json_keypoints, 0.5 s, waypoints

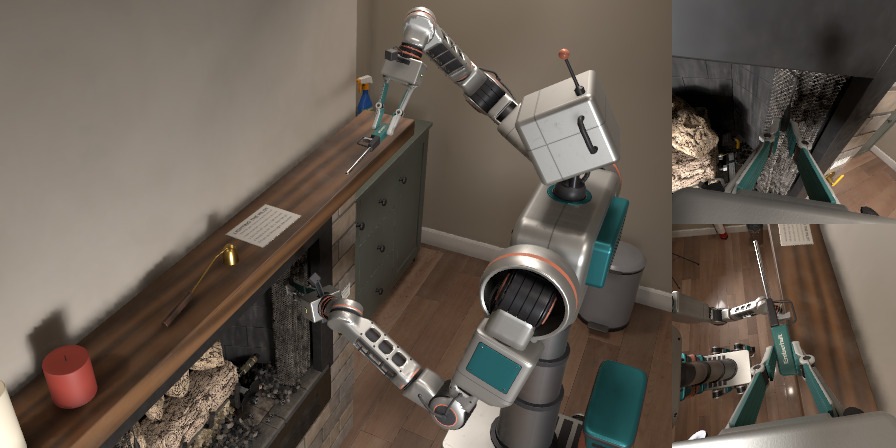R 525 -13 1462, 11 50 -86, 99 2 14, 28. L 701 176 999, 85 -45 -28, -47 -88 0, 13. Camera -143 1505 2221, 40 -74 -54, -88 -47 0
{"right": {"points": [511.7, -72.6, 1565.5, 501.6, -13.1, 1459.1, 548.8, -12.3, 1465.7]}, "left": {"points": [598.6, 229.8, 1032.4, 692.7, 161.1, 999.1, 708.4, 190.7, 999.1]}}

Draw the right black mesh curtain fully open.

{"right": {"points": [510.9, -73.3, 1565.4, 515.0, -13.2, 1461.2, 534.8, -12.8, 1464.1]}, "left": {"points": [599.4, 227.9, 1032.2, 696.1, 164.3, 999.1, 705.6, 181.9, 999.1]}}
